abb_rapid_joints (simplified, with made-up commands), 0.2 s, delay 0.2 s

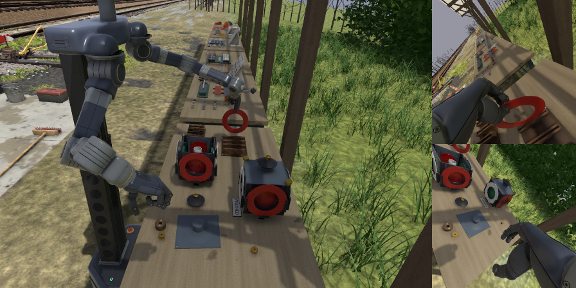R joints 97 49 -39 75 70 -106 -72, 294 -572 302, 0 0 -100, 87 50 0, 58, tips 15 10 124, 24 83 125, 6 83 125, -10 40 66, -21 39 59. L joints 38 70 -94 55 35 -88 110, 590 411 212, 1 9 -100, -9 -99 -9, 0, tips 15 -41 123, 24 -51 125, 7 -52 125, -10 -43 56, -22 -42 51. Torso joints 819. Base. Camera 468 -1160 841, 1 87 -48, 100 2 5
T_ROB_R: MoveAbsJ [97.2,49.4,-39.1,74.8,70.1,-105.8,-72.0], v10, fine, tool0;
T_ROB_R: g_MoveTo 57.8;
T_ROB_R: Set_thumb [14.7,10.3,124.2];
T_ROB_R: Set_index [24.0,83.0,125.4];
T_ROB_R: Set_middle [6.2,83.1,125.1];
T_ROB_R: Set_ring [-10.0,40.4,65.8];
T_ROB_R: Set_little [-21.3,38.9,59.3];
T_ROB_L: MoveAbsJ [37.7,70.0,-93.9,54.5,35.1,-88.2,110.3], v10, fine, tool0;
T_ROB_L: g_MoveTo 0.0;
T_ROB_L: Set_thumb [15.2,-40.9,123.0];
T_ROB_L: Set_index [24.2,-51.3,125.2];
T_ROB_L: Set_middle [6.5,-51.9,124.6];
T_ROB_L: Set_ring [-10.4,-42.6,55.6];
T_ROB_L: Set_little [-22.1,-42.2,50.9];
Set_torso [819.2];
Set_base [0.0,0.0,0.0];

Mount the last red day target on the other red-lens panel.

T_ROB_R: g_MoveTo 57.2;
T_ROB_R: Set_thumb [14.7,10.4,124.3];
T_ROB_R: Set_index [24.0,83.1,125.4];
T_ROB_R: Set_ring [-10.0,40.2,65.5];
T_ROB_R: Set_little [-21.0,38.9,59.5];
T_ROB_L: MoveAbsJ [44.5,70.3,-96.7,64.1,32.4,-82.1,102.5], v200, fine, tool0;
T_ROB_L: Set_thumb [25.1,-90.7,82.7];
T_ROB_L: Set_index [14.3,-21.5,106.2];
T_ROB_L: Set_middle [2.9,-24.8,104.6];
T_ROB_L: Set_ring [-10.7,-42.9,55.3];
T_ROB_L: Set_little [-21.4,-41.4,51.6];
Set_base [0.0,0.1,0.0];
